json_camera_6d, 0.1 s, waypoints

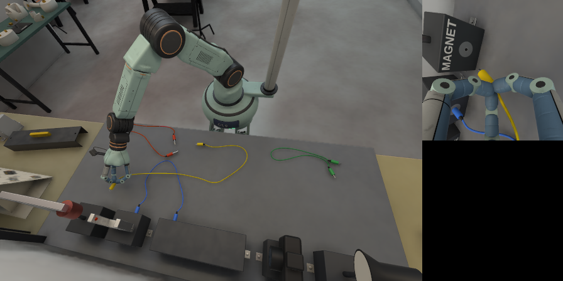R -391 170 764, -21 94 27, 43 -16 89, 0, tips 0 -6 131, 9 3 134, -9 3 134. Base. Camera 753, -9 -54 -84
{"arm": {"position": [-0.391, 0.170, 0.764], "rotation": [-0.879, -0.305, 0.366, 0.426, -0.160, 0.891], "gripper": 0.000, "thumb": [0.000, -0.006, 0.131], "index": [0.009, 0.003, 0.134], "middle": [-0.009, 0.003, 0.134]}, "base": [0.000, 0.000, 0.000]}

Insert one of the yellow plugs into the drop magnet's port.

{"arm": {"position": [-0.414, 0.198, 0.762], "rotation": [-0.933, -0.226, 0.280, 0.316, -0.144, 0.938], "gripper": 0.013, "thumb": [0.000, 0.008, 0.120], "index": [-0.015, -0.009, 0.110], "middle": [0.016, -0.009, 0.110]}, "base": [0.000, 0.000, 0.000]}
